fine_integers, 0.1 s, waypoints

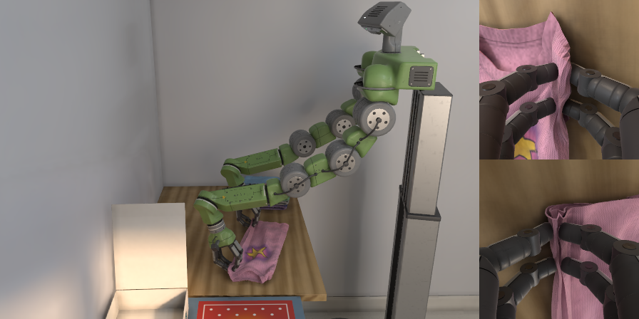R 524 -23 24, -34 0 -94, -94 -1 34, 1, tips 18 -10 144, 18 6 143, -18 8 144, -18 -9 144. L 522 315 25, -34 0 -94, 94 1 -34, 1, tips 19 10 144, 18 -7 144, -18 -8 144, -18 8 144. Base. Camera 169 1644 910, 22 -92 -33, -97 -23 -1
52397,-2317,2406,20378,-20286,-3621,53,1842,-1013,14429,1842,639,14312,-1842,795,14415,-1842,-915,14442,52232,31506,2499,-20245,-20377,3600,95,1863,1003,14398,1842,-693,14354,-1842,-847,14410,-1842,806,14381,0,0,0

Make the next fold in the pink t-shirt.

52823,-2232,2364,20417,-20371,-3588,0,1842,-113,14031,1842,-511,13713,-1842,-655,13715,-1842,635,13642,52650,31485,2453,-20328,-20283,3597,0,1863,102,13998,1842,557,13704,-1842,601,13710,-1842,-595,13680,1,47,0
